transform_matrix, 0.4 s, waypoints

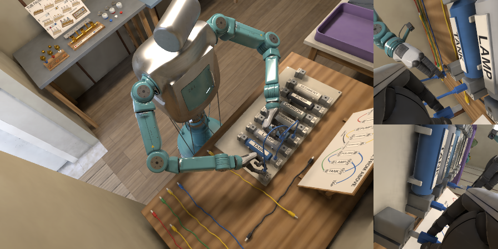R 597 -82 99, 85 13 -51, -17 99 -3, 3, tips 16 33 124, 17 58 125, 7 45 63. L 562 81 143, 89 -15 -44, 17 99 1, 3, tips 16 -33 125, 16 -58 126, 7 -45 63. Base. Camera 687 -397 1147, -45 21 -87, 69 69 -20
right matrix: -0.495 -0.167 0.852 0.597 -0.113 0.985 0.127 -0.082 -0.861 -0.034 -0.507 0.099; gripper: 0.003; thumb: 0.016 0.033 0.124; index: 0.017 0.058 0.125; middle: 0.007 0.045 0.063
left matrix: -0.428 0.170 0.888 0.562 0.083 0.985 -0.149 0.081 -0.900 0.010 -0.435 0.143; gripper: 0.003; thumb: 0.016 -0.033 0.125; index: 0.016 -0.058 0.126; middle: 0.007 -0.045 0.063
base: 0.000 0.000 0.000

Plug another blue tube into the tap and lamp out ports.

right matrix: -0.496 -0.167 0.852 0.596 -0.113 0.985 0.128 -0.084 -0.861 -0.033 -0.508 0.088; gripper: 0.000; thumb: 0.018 0.050 0.118; index: 0.019 0.042 0.119
left matrix: -0.427 0.171 0.888 0.562 0.084 0.985 -0.149 0.081 -0.900 0.011 -0.435 0.143; gripper: 0.000; thumb: 0.017 -0.050 0.119; index: 0.019 -0.041 0.119
